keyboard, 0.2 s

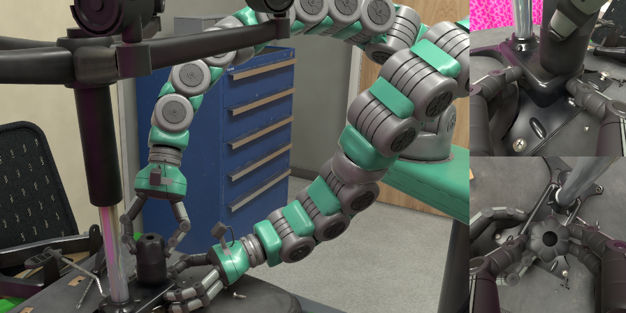R -142 444 782, -12 86 -50, -99 -13 1, 40, tips 0 -29 145, 12 29 147, -12 27 147. L -110 518 773, -91 29 -30, -31 0 95, 55, tips 0 30 145, 12 -38 146, -12 -46 146. Camera 1281, 0 33 94, 100 -1 0

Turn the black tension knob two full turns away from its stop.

R> d1 s1 e12 x15 L> x15
